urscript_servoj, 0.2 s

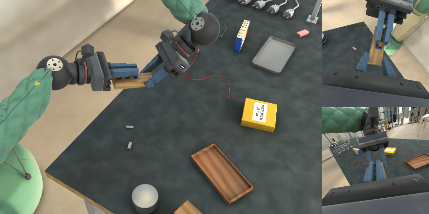R joints 73 22 -82 113 8 -48 -111, 764 232 196, 70 69 -20, 70 -71 0, 7. L joints 102 46 -112 82 148 -91 73, 794 257 157, -55 -54 -64, -70 71 0, 36. Torso joints 583. Camera 1133 -367 811, -29 61 -74, 90 44 2
servoj([1.2782, 0.3794, -1.4312, 1.9734, 0.1440, -0.8437, -1.9342]) # right
rq_move(238) # right
servoj([1.7759, 0.7973, -1.9575, 1.4282, 2.5908, -1.5826, 1.2710]) # left
rq_move(173) # left
set_torso([0.583])

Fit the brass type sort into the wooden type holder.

servoj([1.2766, 0.3796, -1.4311, 1.9733, 0.1409, -0.8441, -1.9333]) # right
rq_move(255) # right
servoj([1.7758, 0.7972, -1.9572, 1.4280, 2.5917, -1.5831, 1.2712]) # left
rq_move(255) # left
